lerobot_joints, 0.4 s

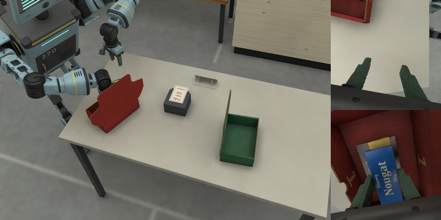R joints 118 5 -102 72 -85 79 -23, 545 14 72, 0 0 -100, 100 0 0, 44. L joints 144 47 -113 127 -76 78 -14, 395 193 173, -1 0 -100, -100 -2 1, 56. Torso joints 406. Base. Camera 1629 -488 1445, -48 39 -78, 69 72 -7
{"right_j1.pos": 117.9, "right_j2.pos": 5.0, "right_j3.pos": -102.4, "right_j4.pos": 72.2, "right_j5.pos": -84.7, "right_j6.pos": 78.5, "right_j7.pos": -23.3, "right_grip.pos": 40, "left_j1.pos": 144.0, "left_j2.pos": 46.7, "left_j3.pos": -112.8, "left_j4.pos": 126.6, "left_j5.pos": -75.6, "left_j6.pos": 77.8, "left_j7.pos": -14.3, "left_grip.pos": 51, "t1.pos": 405.7, "forward.pos": 0.0, "left.pos": 0.0, "turn_left.pos": 0.0}

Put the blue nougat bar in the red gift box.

{"right_j1.pos": 116.1, "right_j2.pos": 4.5, "right_j3.pos": -103.3, "right_j4.pos": 71.3, "right_j5.pos": -85.9, "right_j6.pos": 77.0, "right_j7.pos": -23.6, "right_grip.pos": 52, "left_j1.pos": 143.9, "left_j2.pos": 46.7, "left_j3.pos": -112.8, "left_j4.pos": 126.6, "left_j5.pos": -75.6, "left_j6.pos": 77.8, "left_j7.pos": -14.4, "left_grip.pos": 51, "t1.pos": 405.7, "forward.pos": 0.0, "left.pos": 0.0, "turn_left.pos": 0.0}
